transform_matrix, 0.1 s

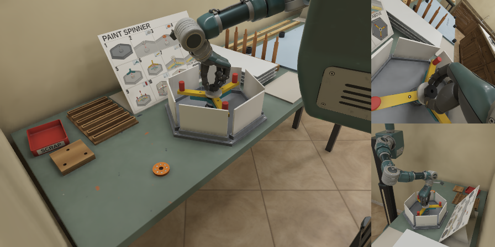R 444 -303 105, 0 1 -100, -33 -95 -1, 31, tips 15 22 124, 23 67 125, 6 69 125, -10 40 66, -22 39 59. Base. Camera 58 377 529, 48 -64 -60, -82 -57 -5
matrix: 0.945 -0.326 0.000 0.444 -0.326 -0.945 0.011 -0.303 -0.004 -0.010 -1.000 0.105; gripper: 0.031; thumb: 0.015 0.022 0.124; index: 0.023 0.067 0.125; middle: 0.006 0.069 0.125; ring: -0.010 0.040 0.066; little: -0.022 0.039 0.059
base: 0.000 0.000 0.000

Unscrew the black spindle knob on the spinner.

matrix: 1.000 -0.027 0.004 0.444 -0.027 -1.000 0.011 -0.303 0.004 -0.011 -1.000 0.104; gripper: 0.029; index: 0.023 0.063 0.125; ring: -0.010 0.041 0.066; little: -0.021 0.039 0.059
